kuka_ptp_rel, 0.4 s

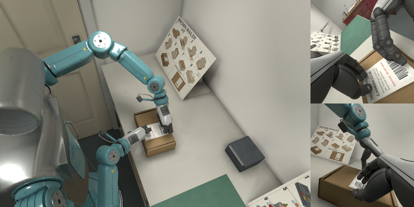R joints 22 18 -53 134 -16 -71 72, 419 19 954, 36 54 -76, 92 -9 37, 25, tips 15 26 125, 21 66 126, 4 66 125. L joints 110 15 -123 78 -40 35 127, 530 -2 941, 4 0 -100, -7 100 0, 18, tips 16 -30 123, 21 -63 124, 4 -63 124. Torso joints 299. Base. Camera 281 -441 1781, 25 56 -79, 92 -38 2

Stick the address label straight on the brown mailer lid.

R: PTP_REL {A1 0.02, A2 -0.05, A3 0.03, A4 -0.42, A5 -0.01, A6 0.37, A7 0.06}
R: GRIP(23.6)
L: PTP_REL {A1 0.02, A2 0.03, A3 -0.01, A4 0.06, A5 -0.01, A6 -0.03, A7 0.01}
L: GRIP(18.5)
L: SET_thumb({thumb_x -0.7, thumb_y 3.9, thumb_z 1.1})
L: SET_index({index_x 0.0, index_y -3.5, index_z 0.0})
L: SET_middle({middle_x 0.0, middle_y -1.3, middle_z 1.3})
